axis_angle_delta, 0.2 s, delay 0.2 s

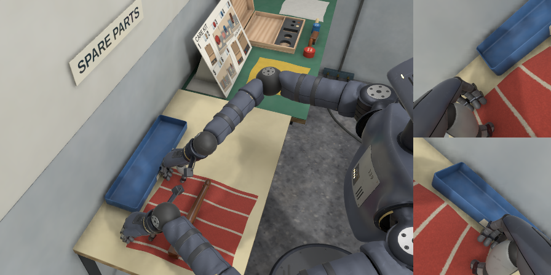R 648 -116 15, -1 0 -100, 99 -16 -1, 33, tips 15 23 124, 21 71 125, 4 71 125, -13 72 121, -28 74 109. L 700 105 15, -1 0 -100, -96 27 1, 34, tips 15 -23 124, 21 -71 125, 4 -71 125, -12 -72 122, -28 -74 109. Base. Camera 437 611 1015, 10 -68 -73, -99 -14 0

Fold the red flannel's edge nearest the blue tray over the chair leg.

right position: -0.8 0.2 -0.3; rotation: -0.04 1.00 -0.03 0.6; gripper: 1.9; thumb: 0.0 0.7 0.0; index: 0.0 -0.8 0.0; middle: 0.0 -0.9 0.0; ring: 0.0 -0.9 0.0; little: 0.0 -0.9 0.0
left position: -0.8 0.2 -0.3; rotation: 0.26 0.97 -0.04 0.5; gripper: 1.9; thumb: 0.0 -0.8 0.0; index: 0.0 0.8 0.1; middle: 0.0 0.8 0.0; ring: 0.0 0.9 0.0; little: 0.0 0.9 0.0
base: 0.0 0.0 0.0
